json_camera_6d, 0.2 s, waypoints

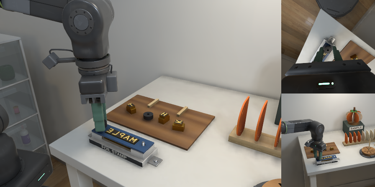R -89 62 562, 4 90 44, -3 -44 90, 31. Camera 1144, -4 -90 -43
{"arm": {"position": [-0.089, 0.062, 0.562], "rotation": [-0.999, 0.050, -0.011, -0.031, -0.435, 0.900], "gripper": 0.031}}

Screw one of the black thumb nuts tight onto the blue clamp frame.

{"arm": {"position": [-0.089, 0.061, 0.562], "rotation": [-0.849, 0.261, -0.459, -0.526, -0.350, 0.775], "gripper": 0.031}}
